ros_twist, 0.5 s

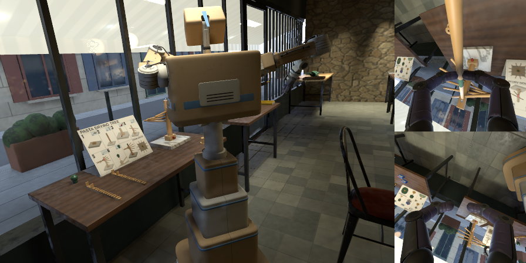R 244 -587 337, 53 16 -84, -72 60 -34, 23, tips 0 -20 130, 0 19 130. L 414 9 295, 56 -8 -82, -38 86 -34, 6, tips 0 11 130, 0 -11 130. Base. Camera -1088 383 582, 93 -26 -28, -29 -95 -8

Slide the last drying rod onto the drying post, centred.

right_twist: {linear: {x: 0.000, y: 0.000, z: 0.000}, angular: {x: 0.00, y: 0.00, z: 0.00}}
right_gripper: {position: 0.023}
right_thumb: {thumb_x: 0.000, thumb_y: 0.000, thumb_z: 0.000}
right_index: {index_x: 0.000, index_y: 0.000, index_z: 0.000}
left_twist: {linear: {x: 0.035, y: 0.020, z: 0.017}, angular: {x: -0.01, y: 0.02, z: -0.03}}
left_gripper: {position: 0.000}
left_thumb: {thumb_x: 0.000, thumb_y: 0.000, thumb_z: 0.000}
left_index: {index_x: 0.000, index_y: 0.000, index_z: 0.000}
cmd_vel: {linear: {x: 0.000, y: 0.000}, angular: {z: 0.000}}
